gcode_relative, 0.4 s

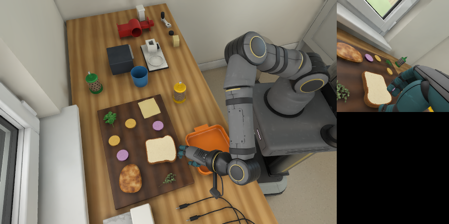R 460 196 111, 22 -19 -96, 72 -63 29, 26, tips 13 20 104, 18 58 105, 3 59 105. Base. Camera 538 437 800, -4 -53 -85, -100 8 0

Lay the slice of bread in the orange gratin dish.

G91 G1 X17.1 Y-16.7 Z-25.5 A0.0 B0.0 C0.0 S25.7
